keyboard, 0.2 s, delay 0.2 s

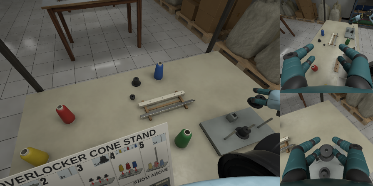R 476 422 330, 11 66 74, 99 1 -16, 28, tips 19 -22 131, 19 22 131, -19 23 131, -19 -23 131. L -294 165 196, 67 49 55, 62 3 -78, 62, tips 19 39 131, 19 -39 131, -19 -39 131, -19 39 131. Base. Camera 603, 0 78 63, 100 0 0

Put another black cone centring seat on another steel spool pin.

R> d2 f6 s1
